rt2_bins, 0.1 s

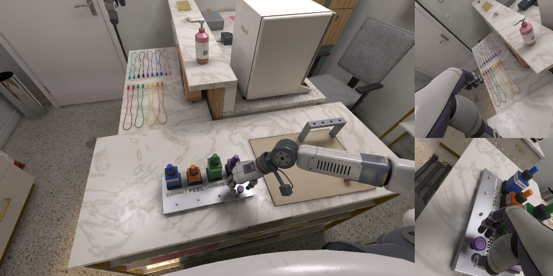R 376 -194 53, 0 -1 -100, 17 99 -1, 37, tips 15 21 124, 24 72 125, 6 72 125, -10 41 61, -22 40 56. L 620 80 560, 0 0 -100, -100 0 0, 96, tips 15 12 123, 21 -106 124, 4 -106 125, -13 -107 122, -28 -104 102. Base. Camera 125 -16 687, 62 -13 -77, -20 -98 0

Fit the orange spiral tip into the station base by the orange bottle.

0 127 122 140 128 128 127 160 128 128 128 128 128 128 128 128 128 128 128 128 128 128 129 128 128 128 128 128 128 0 128 128 128 128 128 128 128 128 128 128 128 128 128 128 128 128 128 128
